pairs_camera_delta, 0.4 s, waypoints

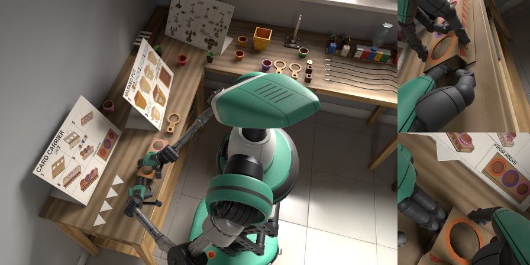R -224 185 1521, 1 55 83, -95 -25 18, 78, tips 18 24 127, 22 118 119, 4 117 124, -10 39 106, -21 39 60. L -261 314 1488, -2 53 85, 7 85 -52, 47, tips 52 -87 76, 25 -142 99, 3 -156 100, -10 -38 59, -21 -38 55. Base. Camera 2153, 0 -56 -83

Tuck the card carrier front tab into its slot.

R: position x=+0 y=+2 z=+6 rotation rx=+0.0 ry=+0.8 rz=-0.6 grip=-15 thumb thumb_x=+0 thumb_y=+19 thumb_z=-4 index index_x=-1 index_y=-11 index_z=+5 middle middle_x=+0 middle_y=-10 middle_z=+2 ring ring_x=+0 ring_y=+0 ring_z=+0 little little_x=+0 little_y=+0 little_z=+0 | L: position x=+2 y=+14 z=+9 rotation rx=-4.8 ry=+0.9 rz=-0.5 grip=-14 thumb thumb_x=+0 thumb_y=+0 thumb_z=+0 index index_x=+2 index_y=+13 index_z=+11 middle middle_x=+4 middle_y=+6 middle_z=+5 ring ring_x=+0 ring_y=+0 ring_z=+0 little little_x=+1 little_y=+1 little_z=+0 | base forward=+0 left=+0 turn_left=+0.0
